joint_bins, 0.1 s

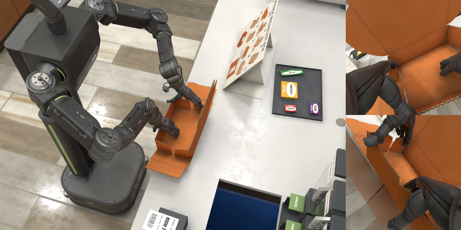R joints 79 28 -115 109 38 -61 87, 446 -38 913, -15 -4 -99, 95 25 -15, 81, tips 13 -7 103, 17 89 104, 3 90 105, -11 90 102, -24 88 86. L joints 50 39 -71 109 35 -72 79, 492 83 951, -14 -25 -96, -98 -9 16, 81, tips 13 31 89, 18 -110 90, 4 -111 91, -11 -112 87, -26 -105 70. Torso joints 838. Base. Camera 789 -849 2323, -20 53 -83, 95 30 -3

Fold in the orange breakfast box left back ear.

128 128 128 128 128 128 128 217 128 128 128 128 128 128 128 128 127 128 128 128 128 128 128 126 128 127 129 123 129 130 255 128 128 128 128 128 128 128 128 128 128 128 128 128 128 128 128 128 128 128
